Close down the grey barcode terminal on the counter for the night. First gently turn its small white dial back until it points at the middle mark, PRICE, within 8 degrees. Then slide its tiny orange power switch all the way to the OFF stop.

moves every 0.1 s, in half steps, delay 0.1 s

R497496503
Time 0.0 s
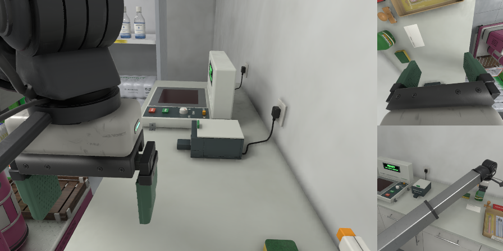C527 R478552294500600500400500503094e460513309

R498496510500502500500
R499496524500506500500
R501498548500512500500
R500500572500520500500
R500500594499526498500
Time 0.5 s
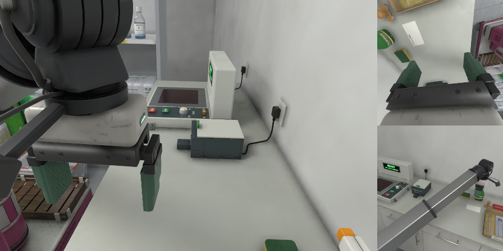C527 R479553301500600500400500509094e461514313

R503502607499530498500
R502504612500532500500
R503504614500532500500
R502504612500532497500
R504504611499532496500
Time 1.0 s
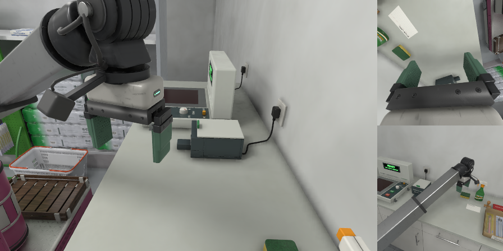C527 R480555330500600499407501537094e460516339

R504506611498532494500
R504506611499532493500
R504506611500530490500
R505506613498530488500
R505508613500532487500
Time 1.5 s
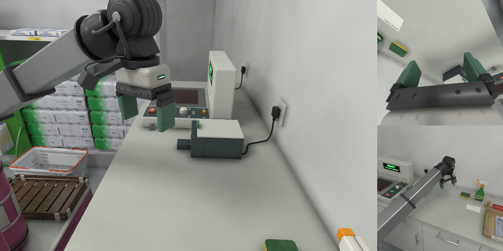C527 R482557359507600497422507562094e458519367

R505508610501532489500
R505508610502530490500
R504510611505530491500
R502512612506532492500
R502512612507532496500
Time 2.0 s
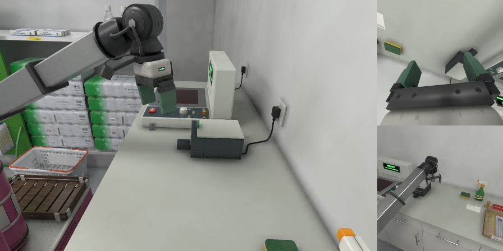C527 R483561388515599495445512583094e455523395

R504512611506530498500
R504514611507530499500
R502516610509530498500
R502516610509530498500
R501518611507530499500
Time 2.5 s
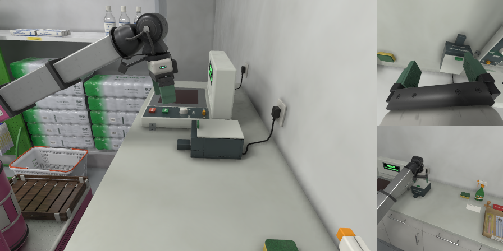C527 R485566418516599497471507595094e455528421

R504520611508532501500
R502520610508532501500
R502522610508530501500
R502524610507530502500
R501526608507532502500
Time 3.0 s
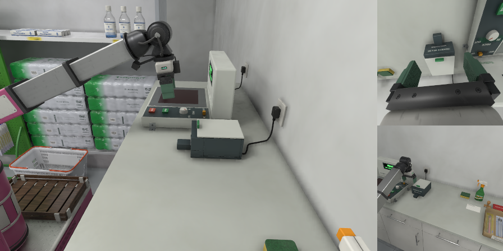C527 R486573447514599499500501600094e456534447

R501526608507532505500
R503530607507530505500
R503532604505530506500
R500534604505532506500
R500536604504532507500
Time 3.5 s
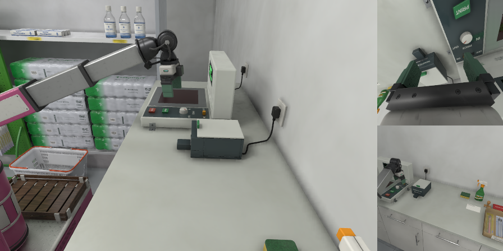C527 R487581476510600500529497596094e459541471

R502538602502530509500
R500536588502526509500
R498528569502522509500
R498520548501516507500
R498512533499510506500
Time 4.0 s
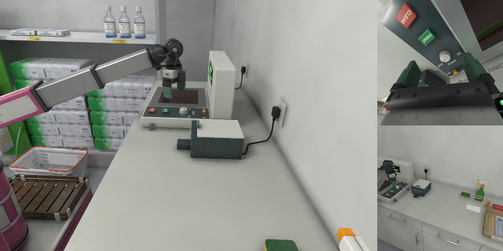C527 R488592499502600500553499585094e463551495

R498506517
hold
R498496501500500500500
hold
R498496501
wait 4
R497494503
hold
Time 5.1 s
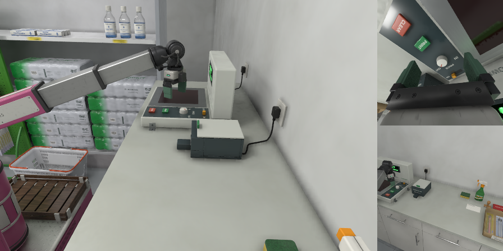C527 R488593501500600500555500584094e464552497

hold
R497496500500500500464
R505500496
R512506490
R524518482
